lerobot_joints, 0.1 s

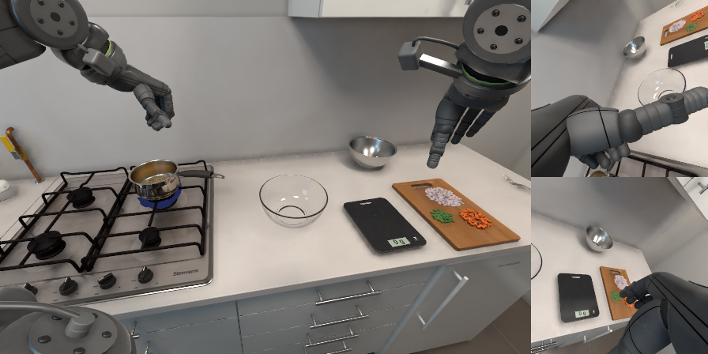R joints 143 8 -118 82 111 -67 66, 537 25 400, 0 0 -100, 100 0 0, 81, tips 13 -10 103, 18 89 104, 3 90 105, -11 90 102, -24 88 86. L joints 44 126 -22 112 121 -67 7, 350 448 391, 0 0 -100, -100 0 0, 16, tips 95 -4 58, 16 -31 92, 5 -34 94, -9 -34 91, -20 -39 86. Torso joints 796. Camera 125 53 569, 67 47 -57, 57 -82 0
{"right_j1.pos": 142.7, "right_j2.pos": 8.0, "right_j3.pos": -118.4, "right_j4.pos": 82.0, "right_j5.pos": 110.6, "right_j6.pos": -67.4, "right_j7.pos": 65.8, "right_grip.pos": 100, "right_thumb_x.pos": 12.5, "right_thumb_y.pos": -10.3, "right_thumb_z.pos": 103.3, "right_index_x.pos": 17.8, "right_index_y.pos": 89.0, "right_index_z.pos": 104.3, "right_middle_x.pos": 3.3, "right_middle_y.pos": 89.6, "right_middle_z.pos": 105.3, "right_ring_x.pos": -10.6, "right_ring_y.pos": 89.9, "right_ring_z.pos": 102.2, "right_little_x.pos": -23.7, "right_little_y.pos": 87.8, "right_little_z.pos": 85.8, "left_j1.pos": 43.6, "left_j2.pos": 126.2, "left_j3.pos": -21.6, "left_j4.pos": 112.2, "left_j5.pos": 120.9, "left_j6.pos": -66.7, "left_j7.pos": 6.6, "left_grip.pos": 20, "left_thumb_x.pos": 95.1, "left_thumb_y.pos": -4.0, "left_thumb_z.pos": 58.2, "left_index_x.pos": 16.3, "left_index_y.pos": -31.0, "left_index_z.pos": 92.4, "left_middle_x.pos": 4.5, "left_middle_y.pos": -34.3, "left_middle_z.pos": 93.9, "left_ring_x.pos": -8.9, "left_ring_y.pos": -33.8, "left_ring_z.pos": 90.7, "left_little_x.pos": -20.2, "left_little_y.pos": -38.8, "left_little_z.pos": 86.4, "t1.pos": 796.1}

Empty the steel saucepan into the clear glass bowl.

{"right_j1.pos": 142.7, "right_j2.pos": 8.0, "right_j3.pos": -118.4, "right_j4.pos": 82.0, "right_j5.pos": 110.6, "right_j6.pos": -67.4, "right_j7.pos": 65.8, "right_grip.pos": 100, "right_thumb_x.pos": 12.5, "right_thumb_y.pos": -10.3, "right_thumb_z.pos": 103.3, "right_index_x.pos": 17.8, "right_index_y.pos": 89.0, "right_index_z.pos": 104.3, "right_middle_x.pos": 3.3, "right_middle_y.pos": 89.6, "right_middle_z.pos": 105.3, "right_ring_x.pos": -10.6, "right_ring_y.pos": 89.9, "right_ring_z.pos": 102.2, "right_little_x.pos": -23.7, "right_little_y.pos": 87.8, "right_little_z.pos": 85.8, "left_j1.pos": 43.8, "left_j2.pos": 126.3, "left_j3.pos": -21.6, "left_j4.pos": 112.4, "left_j5.pos": 121.0, "left_j6.pos": -66.7, "left_j7.pos": 6.6, "left_grip.pos": 13, "left_thumb_x.pos": 101.1, "left_thumb_y.pos": -10.0, "left_thumb_z.pos": 46.2, "left_index_x.pos": 16.3, "left_index_y.pos": -31.1, "left_index_z.pos": 91.8, "left_middle_x.pos": 4.7, "left_middle_y.pos": -34.3, "left_middle_z.pos": 93.9, "left_ring_x.pos": -9.0, "left_ring_y.pos": -34.0, "left_ring_z.pos": 90.8, "left_little_x.pos": -19.0, "left_little_y.pos": -38.8, "left_little_z.pos": 86.2, "t1.pos": 796.1}
